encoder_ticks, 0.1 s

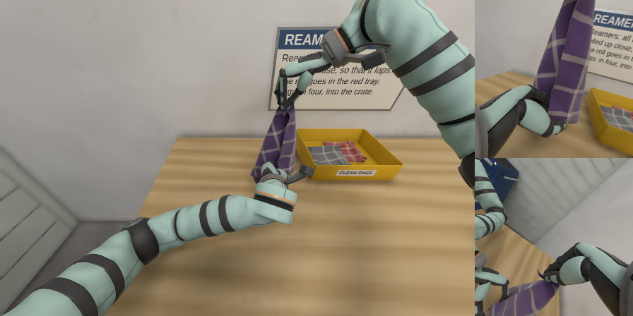R joints 94 54 -37 81 137 -100 12, 549 -110 332, 5 13 -99, 31 94 14, 0, tips 12 37 105, 18 41 105, 3 42 107. L joints 68 9 -55 101 32 -109 168, 534 -137 137, 49 -68 -54, -81 -58 0, 13, tips 13 -26 104, 18 -53 105, 4 -50 106. Torso joints 209. Base. Head 0 30. Camera 174 -1 490, 77 0 -64, 0 -100 0
3112,2663,1623,2973,3603,911,2179,0,12,37,105,18,41,105,3,42,107,2826,2155,1428,3201,2418,809,3958,13,13,-26,104,18,-53,105,4,-50,106,209,0,0,2048,2048,2388

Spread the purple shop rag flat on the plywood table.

3112,2664,1623,2973,3603,911,2179,0,17,66,89,15,23,96,4,29,99,2826,2155,1428,3201,2418,809,3958,5,13,-30,104,18,-49,105,4,-44,105,209,0,0,2048,2048,2387
